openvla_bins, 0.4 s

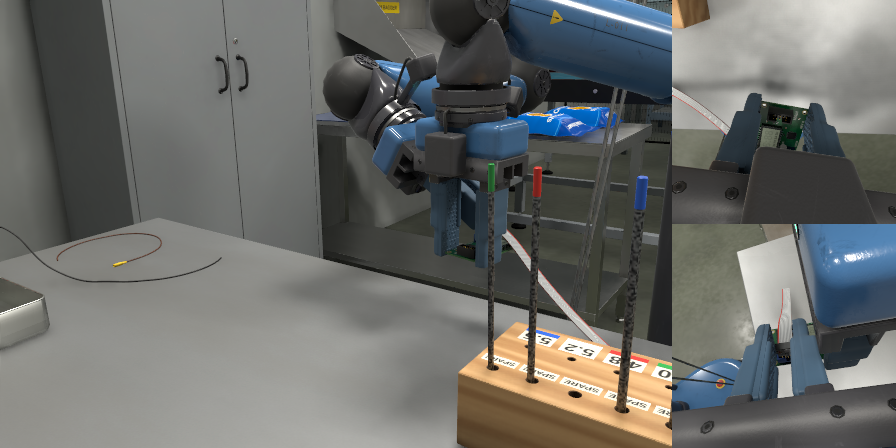R 150 -15 615, 57 66 -48, -76 21 -62, 17. L 127 22 584, 4 96 29, -66 -19 73, 39. Camera 287, -4 -96 -29

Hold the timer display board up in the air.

128 131 129 126 128 128 0 128 128 128 128 128 128 0
